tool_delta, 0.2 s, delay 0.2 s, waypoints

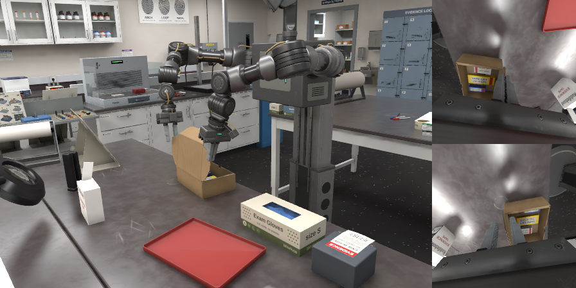R -214 396 1477, 7 97 -24, 85 7 53, 26. L -34 395 1192, -22 96 14, -85 -12 -51, 2. Base. Camera 582, -1 28 96, 100 4 0

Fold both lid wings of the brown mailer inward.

R500500500500500500474 L500500500500499500498 B500500500
